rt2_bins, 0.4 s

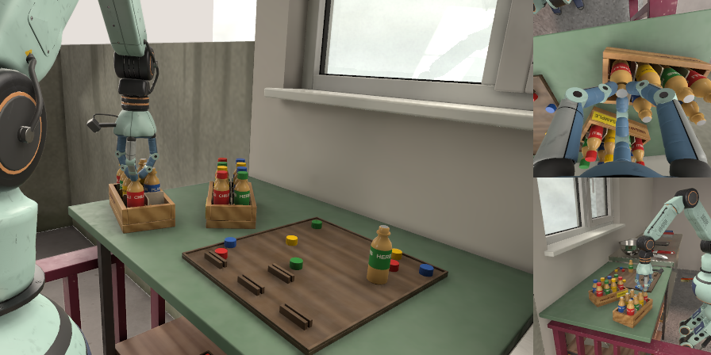R 356 362 133, -1 3 -100, 66 75 2, 13, tips 0 -16 147, 13 7 147, -11 6 146. Base. Camera -105 -475 382, 71 65 -26, 68 -73 6

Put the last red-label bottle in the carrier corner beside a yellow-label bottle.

0 128 128 128 128 128 128 214 128 113 133 143 139 134 114 136 133 128 128 128
